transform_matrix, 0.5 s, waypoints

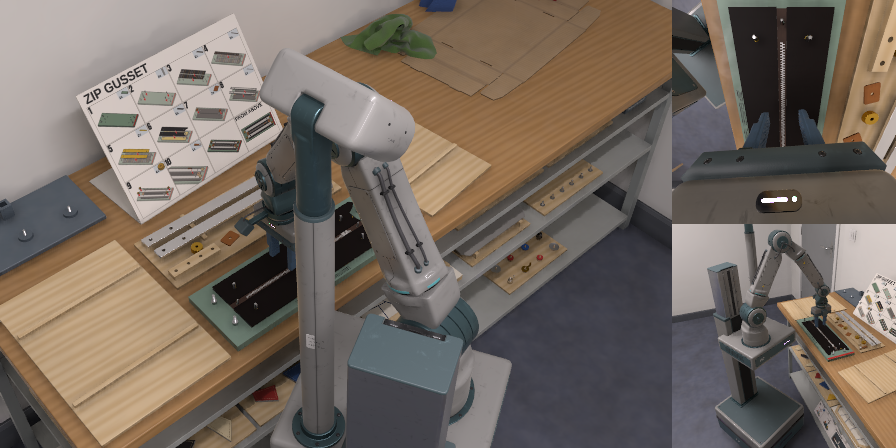R 254 347 69, 0 1 -100, 41 91 1, 42. Base. Camera -816 -141 1379, 65 23 -72, 34 -94 0
matrix: -0.914 0.405 0.002 0.254 0.405 0.914 0.007 0.347 0.001 0.008 -1.000 0.069; gripper: 0.042
base: 0.000 0.000 0.000

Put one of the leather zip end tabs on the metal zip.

matrix: -0.999 -0.034 0.012 0.400 -0.034 0.999 0.003 0.435 -0.012 0.002 -1.000 0.058
